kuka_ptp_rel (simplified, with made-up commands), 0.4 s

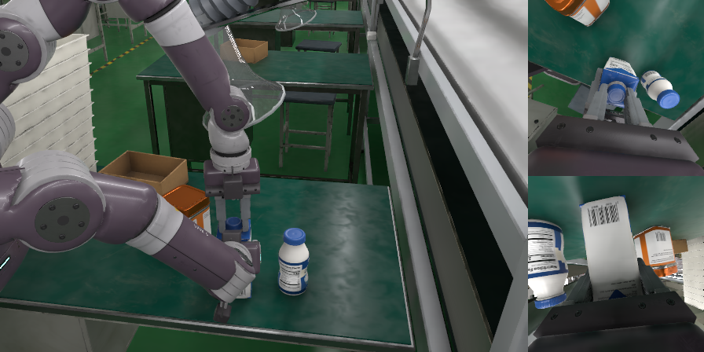R joints -40 76 9 55 -87 -50 45, 423 332 96, -15 87 -47, -98 -18 0, 67. L joints 21 36 5 109 0 30 -96, 424 328 159, 0 0 -100, 96 27 0, 31. Torso joints 798. Camera 591 -374 653, -14 87 -48, 99 15 0

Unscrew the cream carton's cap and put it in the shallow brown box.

R: GRIP(63.0)
L: PTP_REL {A1 0.01, A2 -0.42, A3 0.85, A4 -0.78, A5 0.16, A6 0.65, A7 44.39}
L: GRIP(26.8)
